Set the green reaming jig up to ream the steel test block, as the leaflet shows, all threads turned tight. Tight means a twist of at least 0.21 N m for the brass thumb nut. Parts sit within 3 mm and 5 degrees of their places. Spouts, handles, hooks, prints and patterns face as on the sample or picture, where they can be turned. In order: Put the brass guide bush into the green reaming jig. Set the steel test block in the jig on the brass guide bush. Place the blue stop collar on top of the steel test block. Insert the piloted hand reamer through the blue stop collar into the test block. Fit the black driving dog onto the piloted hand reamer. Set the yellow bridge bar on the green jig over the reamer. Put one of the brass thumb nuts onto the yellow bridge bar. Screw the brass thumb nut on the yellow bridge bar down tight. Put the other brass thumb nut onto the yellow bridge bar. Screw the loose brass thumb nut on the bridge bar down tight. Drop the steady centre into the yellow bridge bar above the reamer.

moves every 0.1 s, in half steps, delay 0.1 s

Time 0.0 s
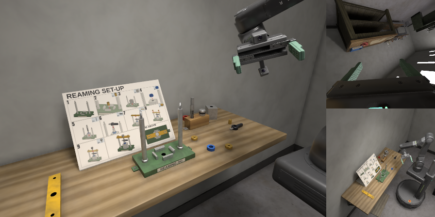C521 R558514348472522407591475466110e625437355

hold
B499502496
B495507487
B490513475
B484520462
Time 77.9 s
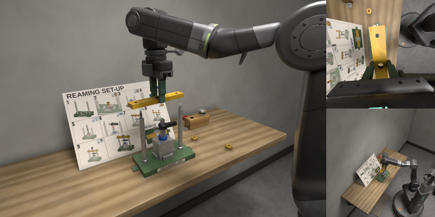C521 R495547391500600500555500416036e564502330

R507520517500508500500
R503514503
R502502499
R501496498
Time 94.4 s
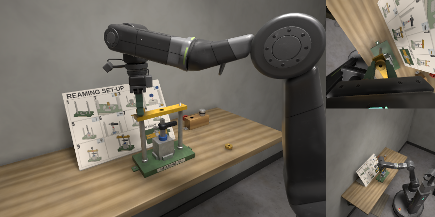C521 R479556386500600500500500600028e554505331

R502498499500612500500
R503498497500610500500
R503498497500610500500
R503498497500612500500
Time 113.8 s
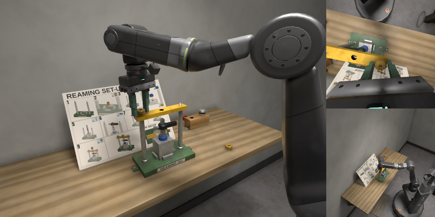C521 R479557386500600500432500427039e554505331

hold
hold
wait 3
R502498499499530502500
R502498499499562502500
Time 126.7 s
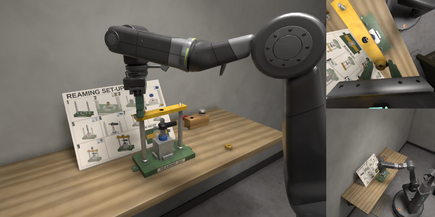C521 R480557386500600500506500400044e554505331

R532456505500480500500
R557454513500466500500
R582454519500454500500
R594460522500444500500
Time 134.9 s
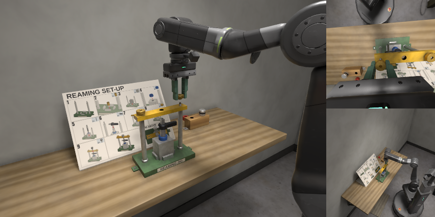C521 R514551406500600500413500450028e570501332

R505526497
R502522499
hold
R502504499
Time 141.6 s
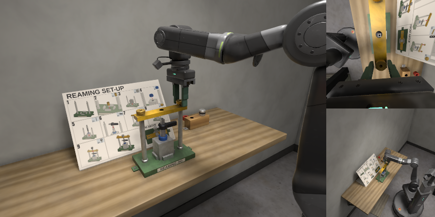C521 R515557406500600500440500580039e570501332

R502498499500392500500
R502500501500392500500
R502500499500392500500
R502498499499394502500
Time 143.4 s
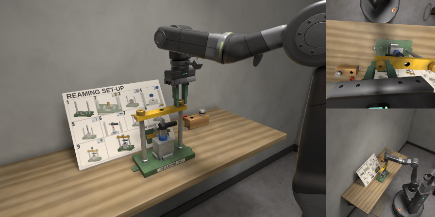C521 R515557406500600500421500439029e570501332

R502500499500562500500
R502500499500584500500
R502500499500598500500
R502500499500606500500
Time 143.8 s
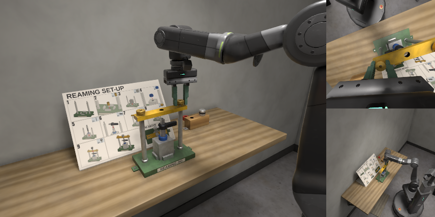C521 R514557406500600500401500484029e570501332

R504500499500608500500
R504500499500608500500
R504500499500608500500
R504500499500608500500
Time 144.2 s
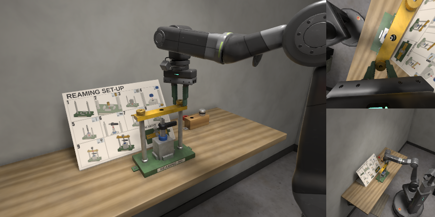C521 R514557406500600500420500560029e570501332

R504500499500608500500
R505500497500608500500
R505500497500608500500
R507500498500608500500
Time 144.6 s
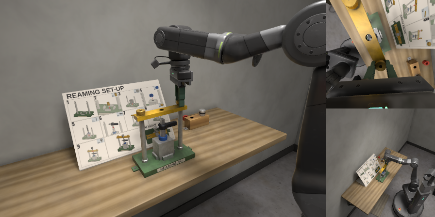C521 R514557406500600500489500599029e570501332

R507500498500608500500
R507500498500608500500
R506500495498608499500
R506500495498608499500
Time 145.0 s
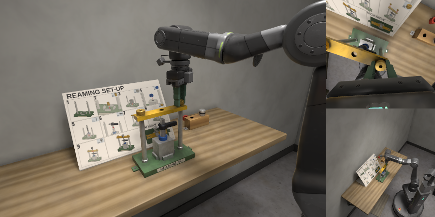C521 R514557406499600501565500576029e570500332

R506500495498608499500
R506500495498608499500
R506500495498608499500
R506500495498608499500
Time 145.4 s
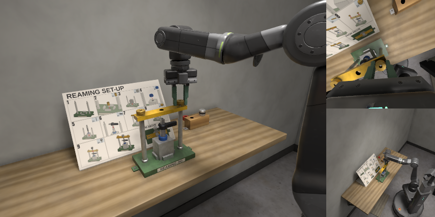C521 R514557406500600501600500505029e570500332

R504500495498608499500
R504500495498608499500
R504500495498608499500
R504500495500606500500
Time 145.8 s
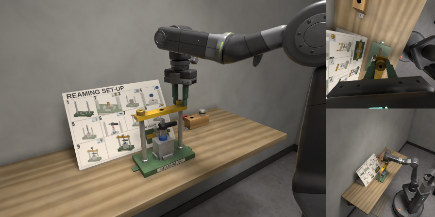C521 R515557406500600500572500431029e570501332

R503500497500604500500
R503500497498592499500
R503500497500574500510
R503500497500542500500
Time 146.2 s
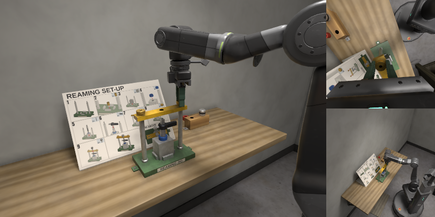C521 R515557406500600500509500400029e570501332

hold
hold
R501498498500500500500
hold
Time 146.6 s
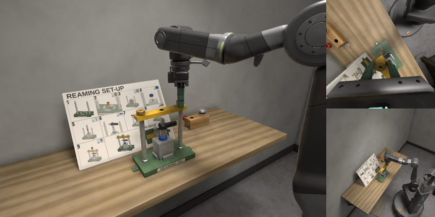C521 R515557406500600500497500400039e570500332

hold
R502500501
hold
hold
hold
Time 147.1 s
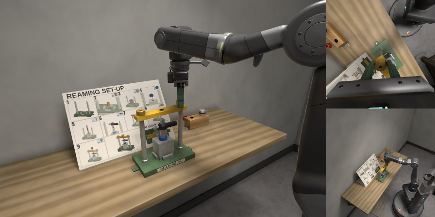C521 R515557406500600500496500400039e570501332

R502498499500470500500
R502498499500438500500
R502498499500416500500
R502500499500402500500
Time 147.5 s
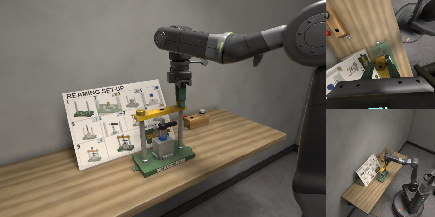C521 R515557406500600500527500404039e570501332

R502500499500394500500
R501498498500392500500
R501498498500392500500
R502500499500392500500
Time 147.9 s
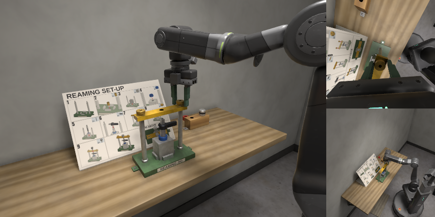C521 R515557406500600500587500452039e570500331

R502500499500392500500
R502498501500392500500
R502498501500394500500
R502500499500394500500
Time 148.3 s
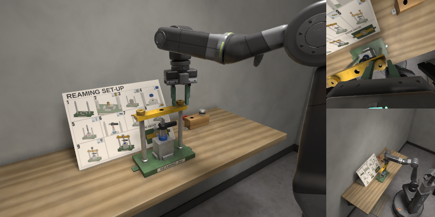C521 R515557406500600500595500530039e570500331

R502498499500392500500
R502498499500392500500
R502500499500392500500
R502500499500392500500
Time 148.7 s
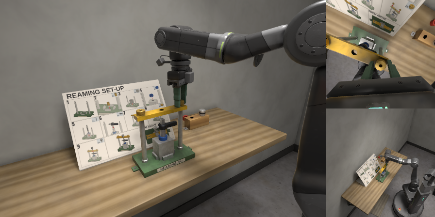C521 R515557406500600500544500590039e570500332

R502498499500392500500
R502498499500394500500
R502498501500394500500
R502498501502392501500
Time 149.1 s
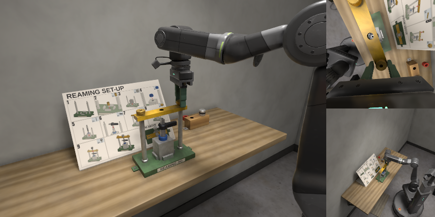C521 R515557406500600500465500594039e570501332

R502500499502392501500
R503498497500392500500
R501498498500392500500
R500500500500392500500
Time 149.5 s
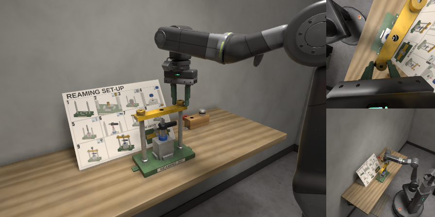C521 R515557406500600500408500539039e570500332

R502500499500392500500
R502498499500396500500
R502498499500410500500
R502500501499428502500
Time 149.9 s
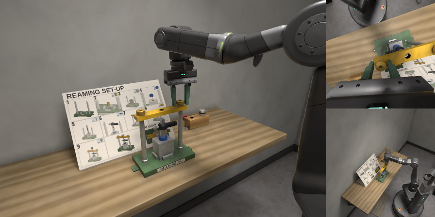C521 R515557406500600500407500462039e570501332

R502500501499458502500
R502498499
R502498499500498500500
R502498499500500500461
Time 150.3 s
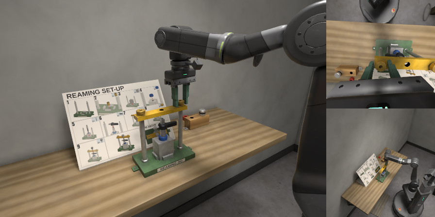C521 R515557406500600500420500440039e570501332

hold
hold
hold
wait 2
R502500499500530500500
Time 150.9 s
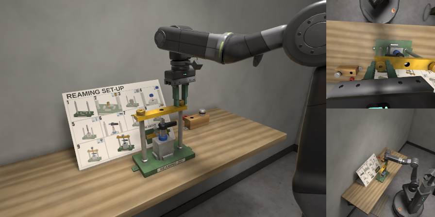C521 R515557406500600500420500440029e570501332

R502500499500562500500
R502500499500584500500
R502500499500598500500
R504500499500606500500
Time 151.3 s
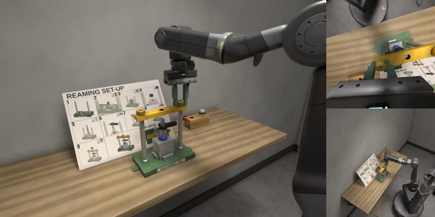C521 R515557406500600500403500475029e570500332

R504500499500608500500
R504500499500608500500
R504500499500608500500
R504500499500610500500
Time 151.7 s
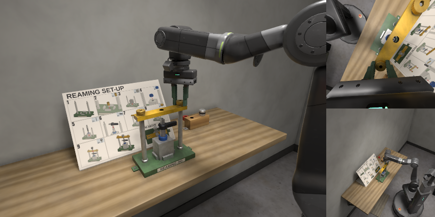C521 R514557406499600500415499552029e570500332

R506500500498610499500
R507500498498608499500
R507500498499608498500
R507500498499608498500
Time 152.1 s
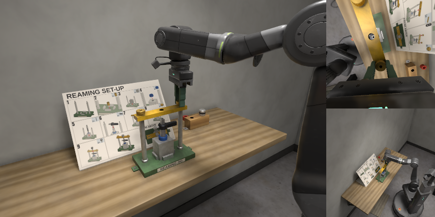C521 R514557406499600500479500598029e570500332

R507500498498608499500
R507500496498608499500
R507500496498608499500
R506500495498608499500
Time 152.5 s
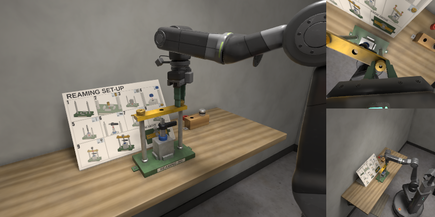C521 R514557406499600500557500582029e570500332

R506500495498608499500
R506500495498608499500
R506500495498608499500
R506500495498608499500
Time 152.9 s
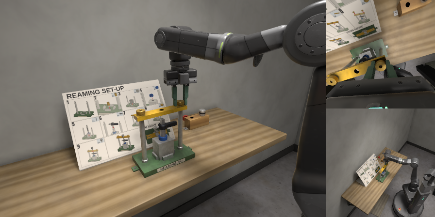C521 R514557406500600501599500516029e570500332

R504500495498608499500
R504500495498608499500
R504500495498608499500
R504500495500608500500
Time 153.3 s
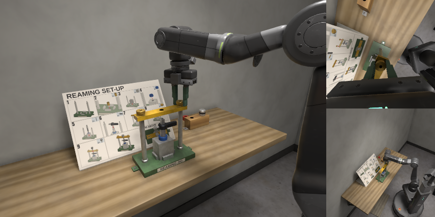C521 R515557406500600500579500439029e570501332

R504500495500606500500
R501500496500592500500
R501500496499574502510
R501500496499542502500
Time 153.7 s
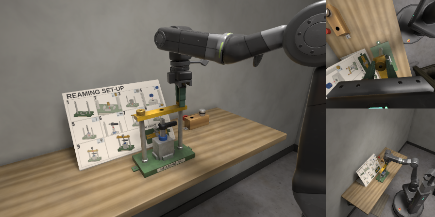C521 R515557406500600500515500401029e570501332

R503500497500514500500
hold
hold
hold
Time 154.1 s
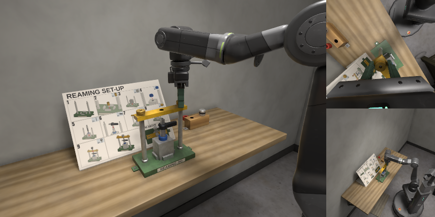C521 R515557406500600500496500400039e571500331

hold
hold
R501498498500472500500
R501498498500440500500
R502500501500414500500
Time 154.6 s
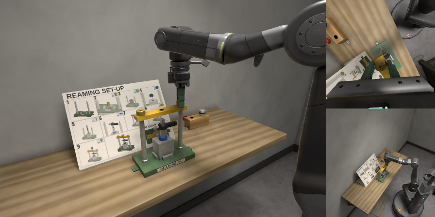C521 R515557406500600500511500401039e570500331

R502500501500400500500
R502498499500394500500
R502498499500392500500
R502500499500392500500
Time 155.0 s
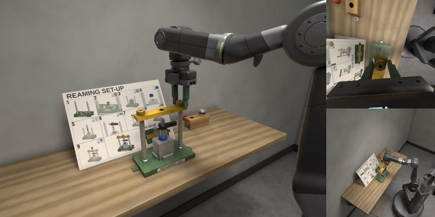C521 R515557406500600500576500435039e570501332

R502500499500392500500
R502498499500392500500
R502498501500394500500
R502498499500394500500
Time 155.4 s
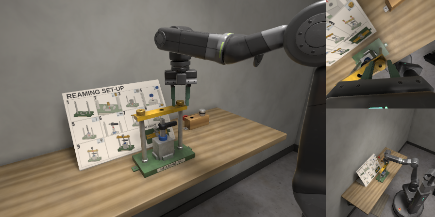C521 R515557406500600500599500510039e570500332

R502500499500392500500
R502500499500392500500
R502500499500392500500
R502498499500392500500
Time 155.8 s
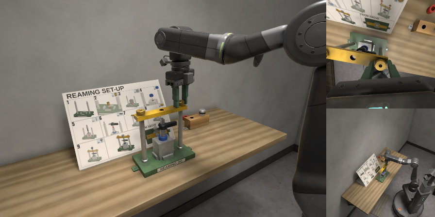C521 R515557406500600500561500579039e570501332

R500498500500392500500
R500498500500392500500
R502500499500394500500
R502500499500394500500
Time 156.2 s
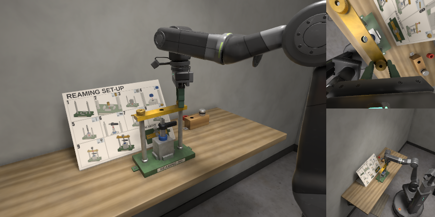C521 R515557406500600500485500599039e570501332

R502498499499392502500
R502498499499392502500
R502498499502392501500
R502500499502392501500
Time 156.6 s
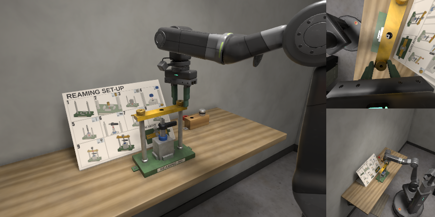C521 R515557406500600499418500557039e570501332

R502500499500392500500
R502498499500392500500
R502498501500396500500
R502498499500408500500
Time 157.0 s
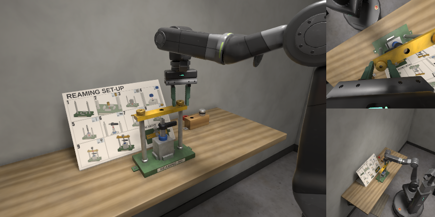C521 R515557406500600500402500480039e570501332

R502500499500428500500
R502500499500458500500
hold
hold
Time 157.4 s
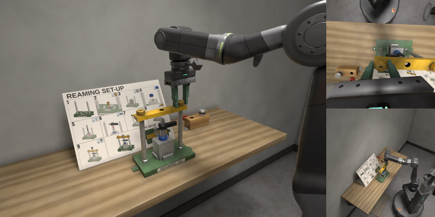C521 R515557406500600500420500440039e570501332

R501498498499500502461
hold
hold
hold
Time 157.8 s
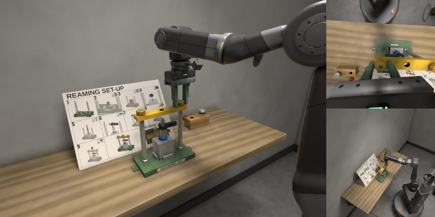C521 R515557406500600499420499439039e570501332

hold
hold
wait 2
R502500499500530500500
R502500499500562500500
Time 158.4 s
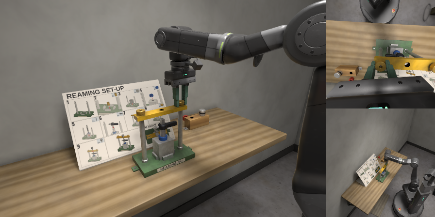C521 R515557406500600500419500442028e570501332

R502500499500586500500
R502500501500600500500
R504500501500606500500
R504500499500608500500
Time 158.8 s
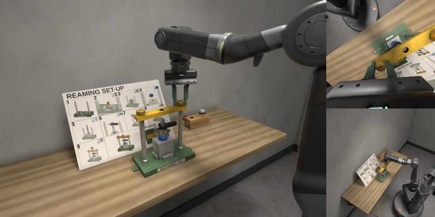C521 R514557406500600500400500505028e570501332

R504500499500608500500
R504500499500608500500
R504500499500608500500
R506500500500608500500
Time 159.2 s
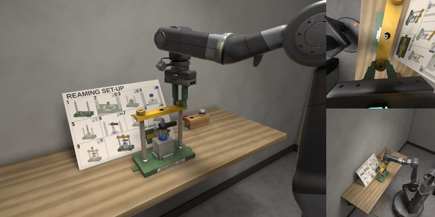C521 R514557406499600500435499576028e570500332

R507500498498608499500
R507500498498608499500
R507500498498608499500
R507500498498608499500
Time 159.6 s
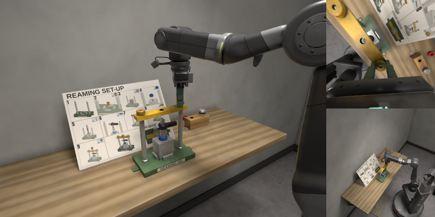C521 R514557406499600500510500599028e570500332

R507500496498608499500
R507500496498608499500
R506500495498608499500
R506500495498608499500
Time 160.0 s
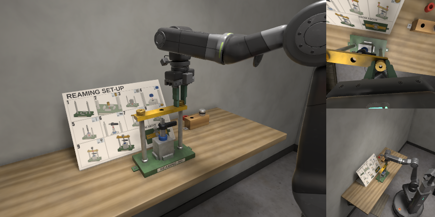C521 R514557406499600501579500561028e570500331

R506500495498608499500
R506500495498608499500
R506500495498606501500
R504500495498606501500
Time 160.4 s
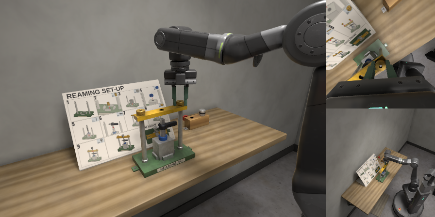C521 R514557406500600501599500485028e570501332

R504500495498608499500
R504502495498608499500
R504502495500608500500
R504502495500606500500
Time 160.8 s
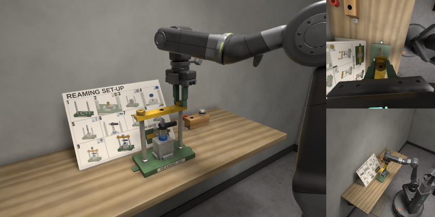C521 R515557406500600500557500418028e570501332

R503502497500592500500
R501502496500572500511
R501502496500542500500
hold
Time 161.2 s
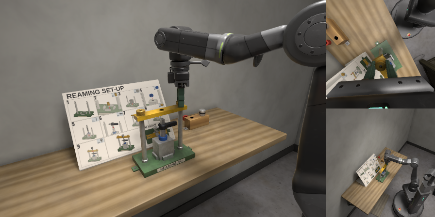C521 R515557406500600500499500400028e570501332

R501502496500502500500
hold
hold
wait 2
R501502498500470500500
